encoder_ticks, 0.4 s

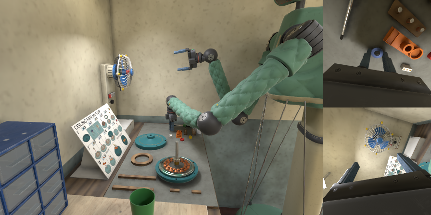R joints 19 -7 -28 134 -21 -76 78, 701 0 1346, 98 11 -17, -10 -42 -90, 110. L joints 43 15 -64 84 44 -92 87, 749 -50 856, 0 0 -100, -51 86 0, 32. Torso joints 901. Base. Camera 402 1270 1403, 30 -92 -27, -95 -31 0
2261,1974,1734,3575,1804,1187,2938,110,2540,2224,1315,3002,2552,999,3042,32,901,0,0,2048

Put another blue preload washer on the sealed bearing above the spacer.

2261,1974,1734,3575,1804,1187,2939,110,2516,2306,1347,3109,2568,965,3116,0,901,0,0,2048
